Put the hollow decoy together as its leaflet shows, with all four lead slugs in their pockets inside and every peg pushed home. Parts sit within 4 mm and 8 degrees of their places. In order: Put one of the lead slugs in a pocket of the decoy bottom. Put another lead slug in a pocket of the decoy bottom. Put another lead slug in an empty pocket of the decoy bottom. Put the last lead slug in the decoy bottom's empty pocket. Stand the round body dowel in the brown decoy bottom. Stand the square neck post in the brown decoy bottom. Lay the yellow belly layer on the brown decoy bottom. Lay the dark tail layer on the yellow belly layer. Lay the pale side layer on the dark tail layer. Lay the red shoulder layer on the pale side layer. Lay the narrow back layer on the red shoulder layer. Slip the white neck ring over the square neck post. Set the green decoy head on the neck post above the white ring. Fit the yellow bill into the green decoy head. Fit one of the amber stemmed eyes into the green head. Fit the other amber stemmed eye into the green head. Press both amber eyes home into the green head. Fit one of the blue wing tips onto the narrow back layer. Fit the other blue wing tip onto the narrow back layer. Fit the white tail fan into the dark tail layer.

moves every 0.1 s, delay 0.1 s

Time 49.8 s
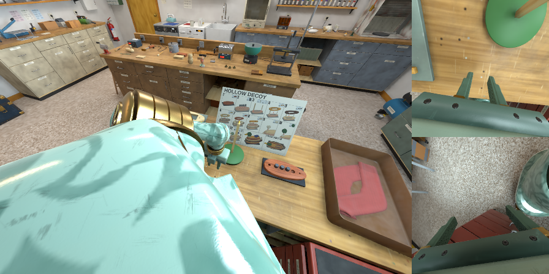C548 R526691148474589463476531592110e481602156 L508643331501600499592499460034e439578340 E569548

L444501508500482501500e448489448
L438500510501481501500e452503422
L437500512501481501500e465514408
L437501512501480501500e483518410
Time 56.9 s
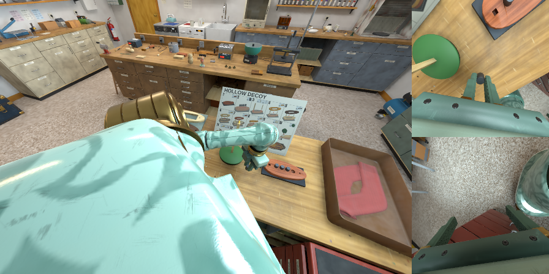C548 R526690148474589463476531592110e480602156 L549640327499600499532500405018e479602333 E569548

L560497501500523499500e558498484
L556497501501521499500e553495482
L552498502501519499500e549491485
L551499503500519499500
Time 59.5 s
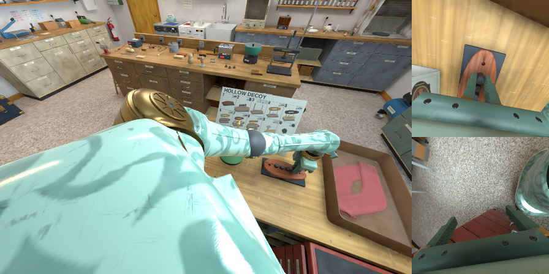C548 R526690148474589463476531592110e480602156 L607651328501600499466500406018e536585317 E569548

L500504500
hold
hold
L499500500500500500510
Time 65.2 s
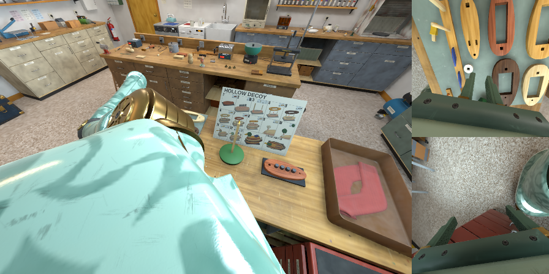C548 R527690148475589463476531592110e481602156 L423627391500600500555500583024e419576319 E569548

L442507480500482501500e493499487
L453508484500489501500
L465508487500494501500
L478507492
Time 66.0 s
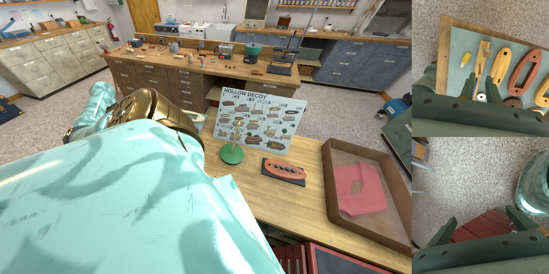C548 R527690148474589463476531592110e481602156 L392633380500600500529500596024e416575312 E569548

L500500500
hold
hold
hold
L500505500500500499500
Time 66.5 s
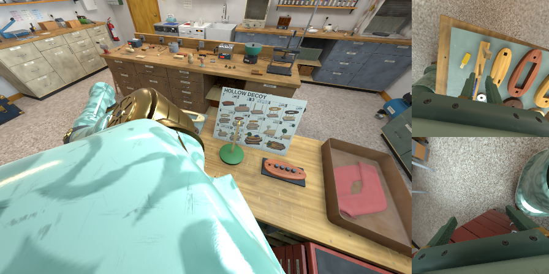C548 R527690148474589463476531592110e481602156 L392634380500600500529500596024e416576312 E569548

L499512499
L499516500500500499500
L500517500
L501512500
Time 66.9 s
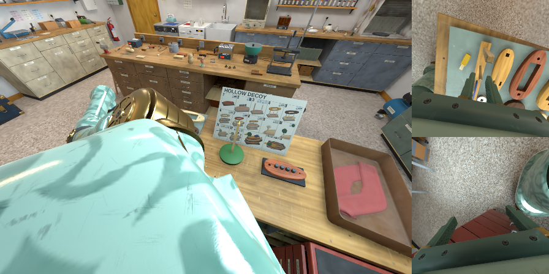C548 R527690148474589463476531592110e481602156 L391638380501600500529500596024e417577313 E569548

L500506500
L500502500
hold
hold
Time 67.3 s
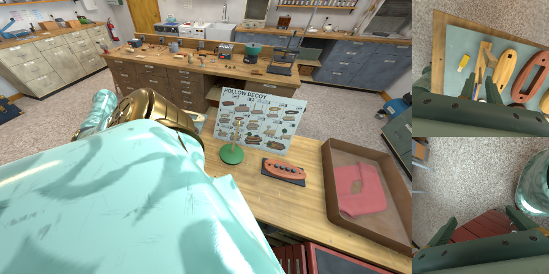C548 R527690148475589463476531592110e481602156 L391642380501600500529500596024e418578314 E569548

L500500500500500500476
hold
L500499500
hold
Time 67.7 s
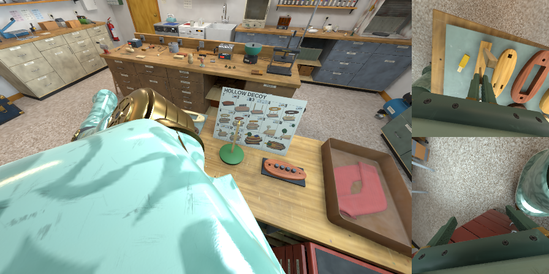C548 R527690148475589463476531592110e481602156 L391642380501600500529500596007e418578314 E569548

hold
hold
L500492500
L501483500
L505469501500501500500e494493496
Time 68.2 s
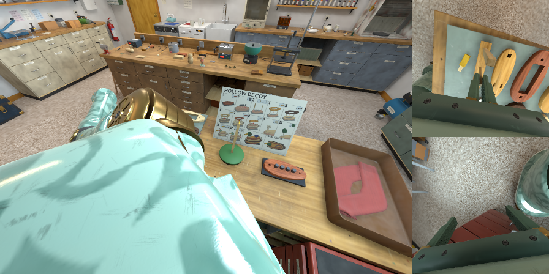C548 R527690148475589463476531592110e481602156 L391639380501600500529500596007e418578313 E569548

L512458503500504500500e496495498
L528457509500511500500e498495502
L544464515499520500500e499493507
L556475518499527500500e502495511
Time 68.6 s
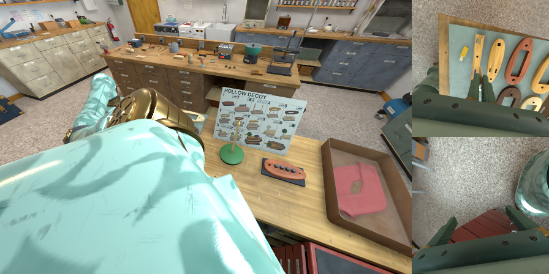C548 R527691148475589463476531592110e481602157 L400623383501600501540499592007e416576312 E569548

L560485519499530499500e506497516
L562492519499532499500e510500520
L563496520500533499500e513501524
L563499519500533499500e516502526
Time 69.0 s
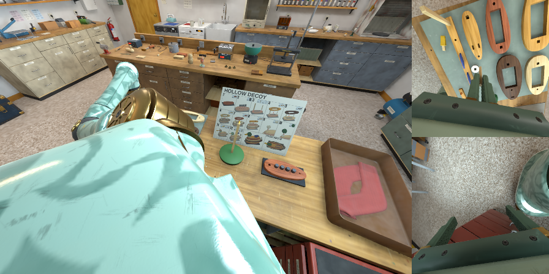C548 R527691148475589463476531592110e481602156 L425617391500600499576500565007e418574319 E569548

L563500518500533499500e518502526
L563500515500532499500e520501527
L563499513500532500500e519496527
L564499510500532500500
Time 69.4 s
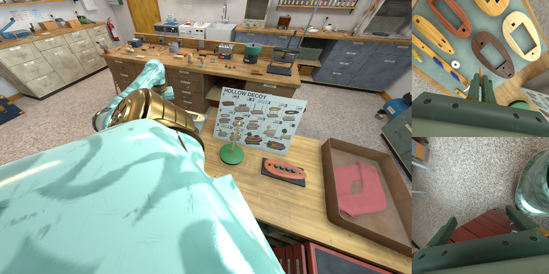C548 R527690148474589463476531592110e481602156 L452617398500600499597500523007e426575330 E569548

L564499508500532499500
L564499505500532499500
L564500502500532499500e528496525
L564500499500531499500e529494524
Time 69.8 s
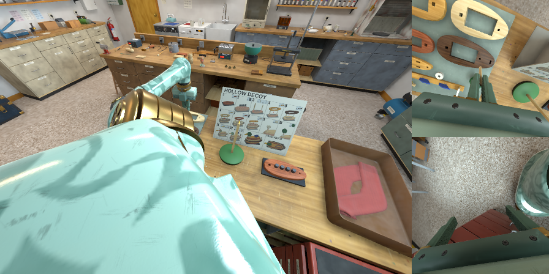C548 R527690148474589463476531592110e481602156 L479617401499600499597500475007e435571342 E569548

L563499496500531499500e530491524
L560499493500530499500e529488522
L555499492500528499500e528487519
L547499491500524499500e525487516
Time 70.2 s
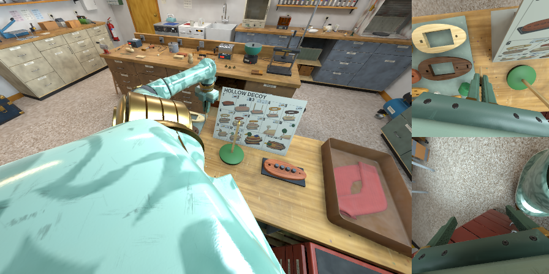C548 R526690148474589463476531592110e480602156 L505617399499600499576501435007e448567352 E569548

L541500491500520498500e523492512
L535500491499518498500e521498508
L533499490499517499500e522503506
L535500488500518500500e526510503
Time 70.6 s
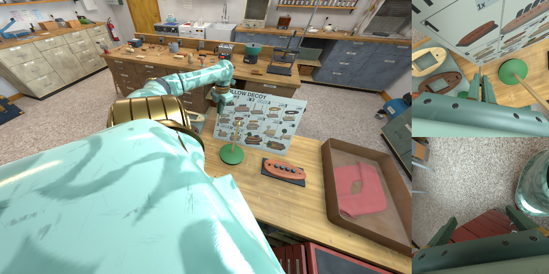C548 R527691148474589463476531592110e481602156 L521617395499600499553500415007e458563358 E569548

L537500487500519499500e529515501
L526499491500513499500
hold
hold
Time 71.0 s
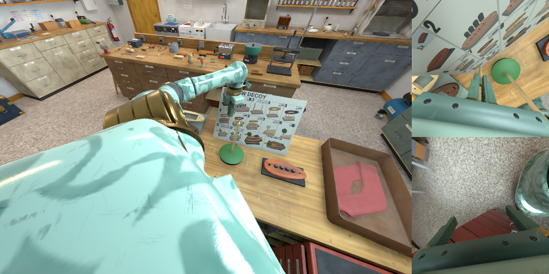C548 R526690148474589463476531592110e480602156 L533617391499600500534500406007e468568359 E569548

L499500499
L504500498500502500500
L523501489500513500500
L544501479500524500500
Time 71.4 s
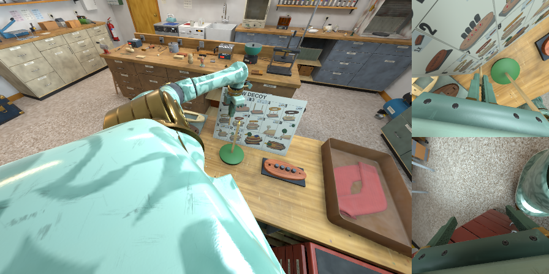C548 R527690148475589463476531592110e481602156 L534617390500600499533500405007e470568358 E569548

L555500471501530500500
L556499468501532500500e550519489
L554499465500532499500e550517485
L552500463500532499500
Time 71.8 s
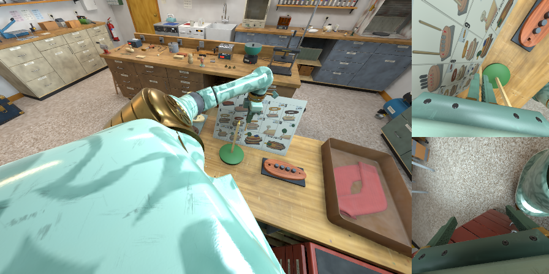C548 R526690148474589463476531592110e480602156 L555617379499600500492500400007e488575356 E569548

L550500461500532500500
L549500460500532500500
L548499458500531499500
L546500457500531499500e543504473
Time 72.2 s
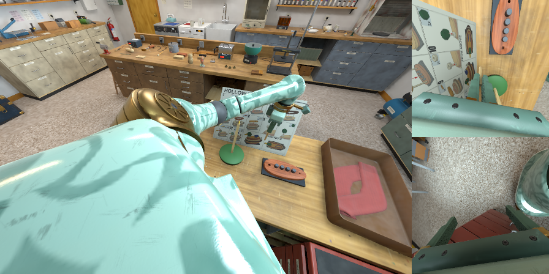C548 R526691148474589463476531592110e480602156 L580617360499600500442500419007e508579348 E569548

L545501456500531499500e543503469
L544502456500530500500
L540505459500529500500
L537509463500526499500
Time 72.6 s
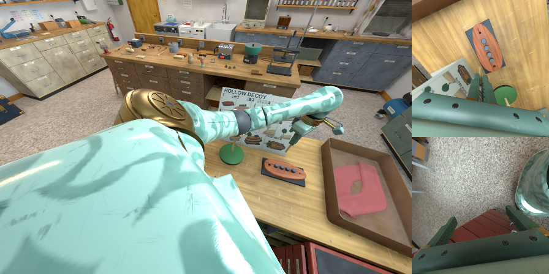C548 R526691148474589463476531592110e480602156 L599618342499600500412499453007e527580335 E569548

L533517467500521499500
L529523471500516499500
L520526480500509499500
L512525489500504499500
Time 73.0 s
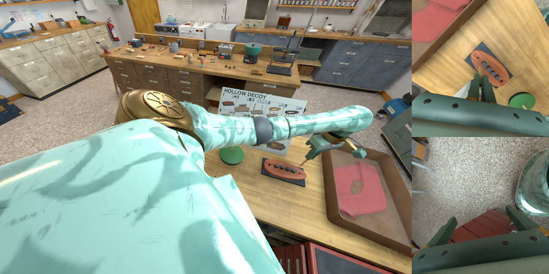C548 R526691148474589463476531592110e480602156 L612625328499600500402499481007e539576323 E569548

L505520496
L502514499
L500509500
hold
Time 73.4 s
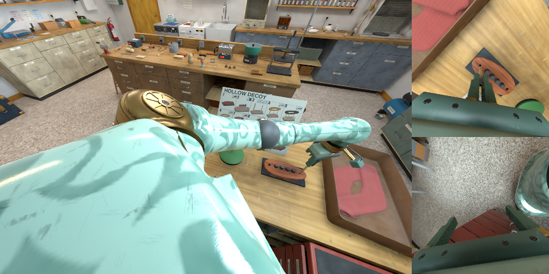C548 R526691148474589463476531592110e481602156 L615633326500600500401500483007e543575318 E569548

L499501500
hold
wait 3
L500501501
L500503501499500500500
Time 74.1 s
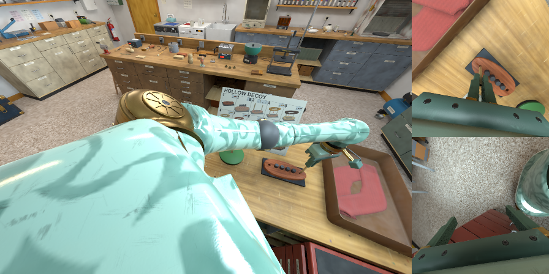C548 R526691148474589463476531592110e480602156 L615634326500600500402500482007e542576318 E569548

L500505500
L501505499
L500505500
L500505500
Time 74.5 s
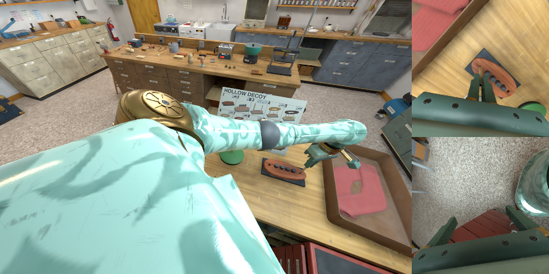C548 R526691148474589463476531592110e480602156 L615636326500600499402500482007e543575317 E569548

L500506500
L500506500
L500505499
L499505499
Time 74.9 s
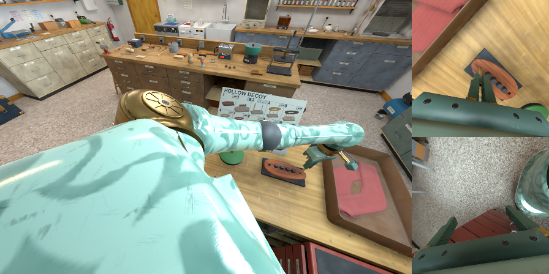C548 R526691148474589463476531592110e481602156 L615638326500600499402500482007e543575316 E569548

L499505500
L500503500
hold
hold
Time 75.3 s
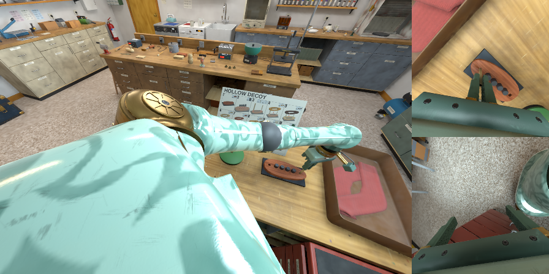C548 R527691148474589463476531592110e481602156 L615640326500600499402500482007e544575316 E569548

L500500500500500500510
L500500500500500500509
hold
hold
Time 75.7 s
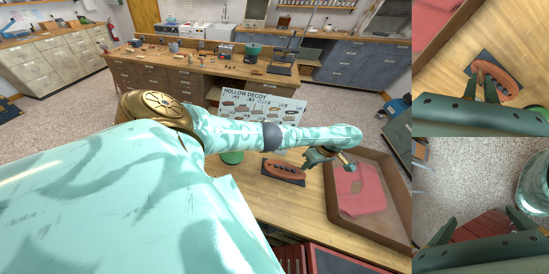C548 R526691148474589463476531592110e480602156 L615640326500600500402500482016e544575315 E569548

L500498500
L499493500
L499484500
L499469501
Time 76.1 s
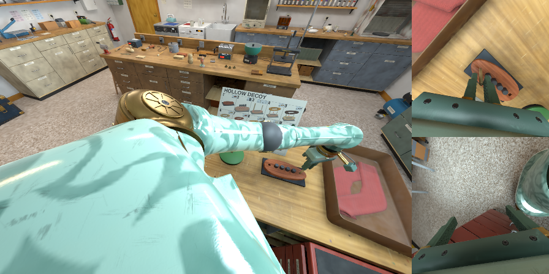C548 R526691148474589463476531592110e480602156 L615639326500600500402500483016e543575316 E569548

L498456503500499500510
L492450509500496500500
L486451514500492500500
L480460520500487500500
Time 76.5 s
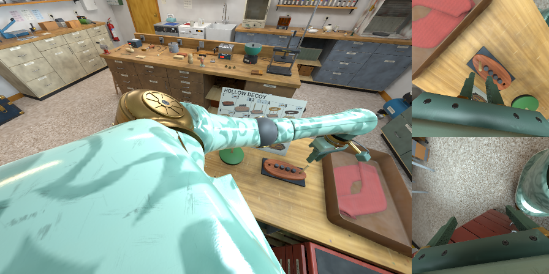C548 R526691148474589463476531592110e480602156 L614625327500600500402500481026e541575321 E569548

L477470523499482501500
L473479527499478501500e479496531
L469485531500476501500e470488543
L462491537500473501500e463488545
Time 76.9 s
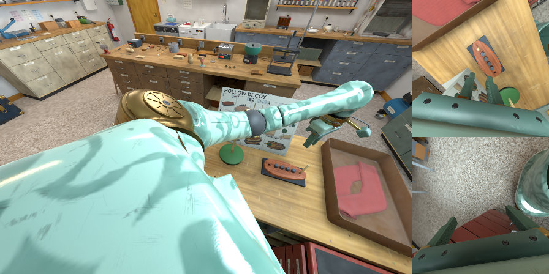C548 R526691148474589463476531592110e480602157 L604609337501600499410501457026e534575331 E569548

L457495541499469501500
L454499543499467501500
L452502544499466501500
L450503544500466500500
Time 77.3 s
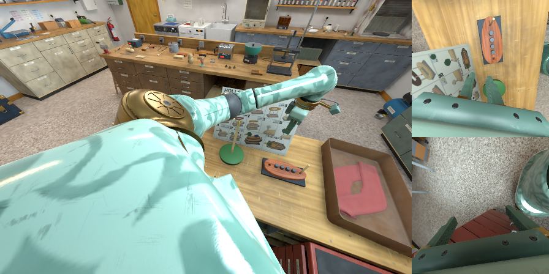C548 R526690148474589463476531592110e480602156 L587606354500600500436500423026e517571348 E569548

L449503543500466500500e451494521
L448503541500466501500e451492517
L447504538499466501500e450489514
L445504535500466500500
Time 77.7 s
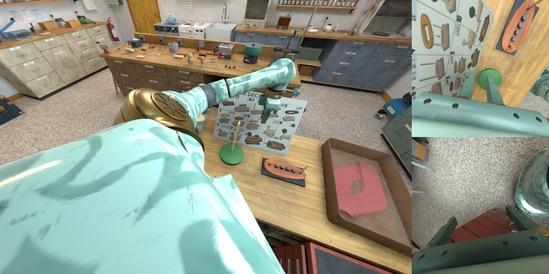C548 R526690148474589463476531592110e480602156 L565608372501600500482500402026e496568358 E569548

L444503532500467500500
L444503529500468501500
L446503525500469501500
L452503520500473500500
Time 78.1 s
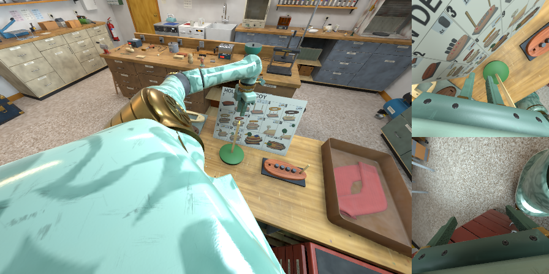C548 R527690148474589463476531592110e481602156 L542609386501600500532499405026e473559362 E569548

L462501515500479500500
L480500508500489500500
L494500502
hold
